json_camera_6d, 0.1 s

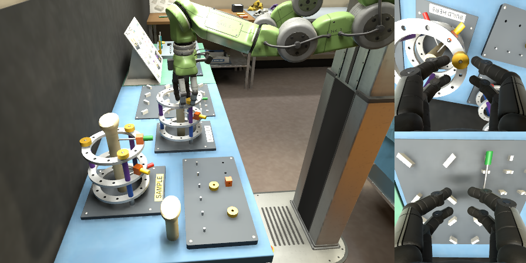R -35 -235 1266, 0 84 55, 11 54 -83, 24, tips 18 -20 147, 18 20 147, -18 20 146, -18 -20 146. L -39 -104 880, 0 84 55, 30 52 -80, 33, tips 18 25 147, 18 -24 146, -18 -24 147, -18 24 146. Base. Camera 564, 0 -84 -54
{"right": {"position": [-0.035, -0.235, 1.266], "rotation": [0.994, -0.062, 0.090, 0.109, 0.542, -0.833], "gripper": 0.024, "thumb": [0.018, -0.020, 0.147], "index": [0.018, 0.020, 0.147], "middle": [-0.018, 0.020, 0.146], "ring": [-0.018, -0.020, 0.146]}, "left": {"position": [-0.039, -0.104, 0.880], "rotation": [0.953, -0.167, 0.253, 0.303, 0.519, -0.799], "gripper": 0.033, "thumb": [0.018, 0.025, 0.147], "index": [0.018, -0.024, 0.146], "middle": [-0.018, -0.024, 0.147], "ring": [-0.018, 0.024, 0.146]}, "base": [0.000, 0.000, 0.000]}

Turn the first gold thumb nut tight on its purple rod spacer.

{"right": {"position": [-0.035, -0.235, 1.266], "rotation": [0.994, -0.062, 0.090, 0.109, 0.542, -0.833], "gripper": 0.024, "thumb": [0.018, -0.021, 0.147], "index": [0.018, 0.020, 0.146], "middle": [-0.018, 0.020, 0.146], "ring": [-0.018, -0.021, 0.146]}, "left": {"position": [-0.035, -0.100, 0.873], "rotation": [0.674, -0.404, 0.619, 0.739, 0.365, -0.566], "gripper": 0.033, "thumb": [0.018, 0.025, 0.147], "index": [0.018, -0.024, 0.147], "middle": [-0.018, -0.024, 0.146], "ring": [-0.018, 0.024, 0.146]}, "base": [0.000, 0.000, 0.000]}
